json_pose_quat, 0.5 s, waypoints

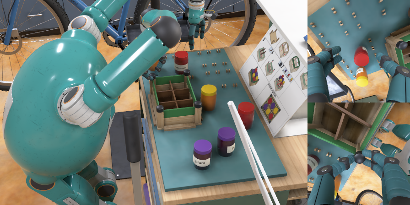R 315 101 990, -1 0 -100, -86 -50 0, 15, tips 0 -17 144, 12 15 145, -12 15 146. L 506 223 1047, 0 0 -100, -50 -87 0, 77, tips 0 47 145, 12 -46 146, -12 -46 147. Base. Camera 178 -1278 1935, 8 78 -62, 99 -13 -4
{"right": {"position": [0.315, 0.101, 0.990], "rotation": [0.001, 0.867, -0.499, -0.003], "gripper": 0.015, "thumb": [0.000, -0.017, 0.144], "index": [0.012, 0.015, 0.145], "middle": [-0.012, 0.015, 0.146]}, "left": {"position": [0.506, 0.223, 1.047], "rotation": [0.000, 0.967, -0.256, 0.001], "gripper": 0.077, "thumb": [0.000, 0.047, 0.145], "index": [0.012, -0.046, 0.146], "middle": [-0.012, -0.046, 0.147]}, "base": [0.000, 0.000, 0.000]}

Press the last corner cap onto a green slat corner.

{"right": {"position": [0.316, 0.101, 0.993], "rotation": [0.002, 0.867, -0.498, -0.002], "gripper": 0.000, "thumb": [0.000, 0.009, 0.132], "index": [0.012, -0.006, 0.137], "middle": [-0.012, -0.006, 0.136]}, "left": {"thumb": [0.000, 0.048, 0.145], "index": [0.012, -0.047, 0.146], "middle": [-0.012, -0.047, 0.146]}}
